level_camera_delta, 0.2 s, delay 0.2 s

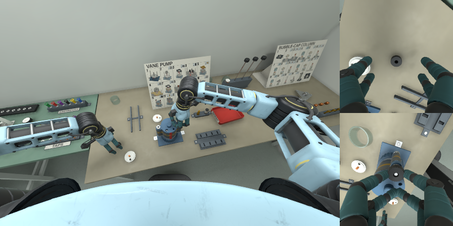R 37 501 265, -12 99 -7, 52 0 -86, 22, tips 18 -19 130, 19 19 131, -19 5 125, -19 -4 125. L -306 599 197, 0 100 0, -66 0 75, 89, tips 18 53 131, 19 -52 131, -19 -52 131, -19 52 132. Base. Head 0 57. Camera 1448, 0 84 54, 100 0 0

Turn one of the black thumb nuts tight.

R499499506500541500485t500535480i500453464m500470476r500531475 L500500500500500500500t500500500i500500500m500500500r500500500 B500500500 E500500
